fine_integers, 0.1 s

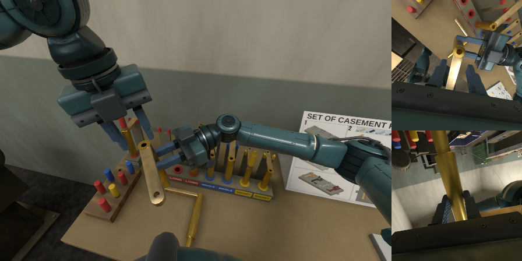R 384 46 260, -25 95 -18, -97 -25 -1, 28. L 359 61 364, 5 -18 -98, 24 -95 19, 40. Base. Camera 114 -14 571, 76 -12 -64, -16 -99 0
38390,4602,26008,-15459,11872,12806,2816,35904,6150,36362,29302,3623,387,3982,0,0,0

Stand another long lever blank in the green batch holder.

38454,4550,26270,-15374,11906,12882,39,35842,6136,36399,29295,3639,395,3982,-6,-2,1
